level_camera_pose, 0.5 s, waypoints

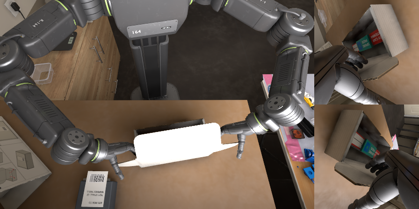R -106 557 67, 45 67 -59, 53 33 78, 72, tips 12 -3 105, 18 82 105, 3 83 105, -11 82 102, -22 80 90. L 209 557 117, -23 67 -71, 76 -34 -56, 72, tips 12 2 105, 18 -82 106, 3 -82 105, -11 -82 103, -23 -82 89. Base. Camera 1560, -3 89 46, 100 3 0
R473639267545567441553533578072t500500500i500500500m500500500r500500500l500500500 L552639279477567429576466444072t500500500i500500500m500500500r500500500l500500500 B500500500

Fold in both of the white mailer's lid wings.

R473640271524567430575534558064t500505501i500494500m500494500r500492500l499496502 L551640283500567425589466470059t500494499i500508499m500509499r500507500l500504502
